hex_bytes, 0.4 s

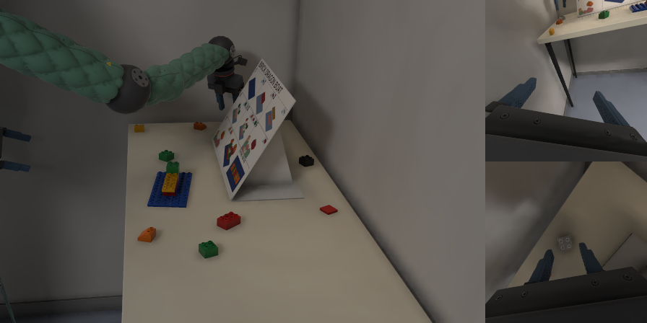R -24 616 1864, 15 96 23, 85 0 -52, 50. L -624 700 1632, 84 37 40, 22 43 -87, 110. Base. Camera 1471, 1 40 92, 100 -3 0

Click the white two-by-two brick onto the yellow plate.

7F07F88498008008008C18058057FC800800800000800800800
